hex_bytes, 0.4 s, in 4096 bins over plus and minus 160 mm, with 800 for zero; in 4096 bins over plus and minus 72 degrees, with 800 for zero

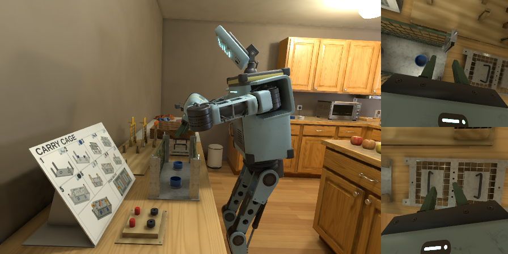R -35 286 1404, -46 88 -12, -27 -1 96, 40. L -60 240 1119, -49 87 0, -2 -1 100, 40. Base. Camera 1270, 1 17 98, 100 -5 0

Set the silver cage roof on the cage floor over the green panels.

6BBC3C913755828927A3B703C1E927800800800A2B800800800
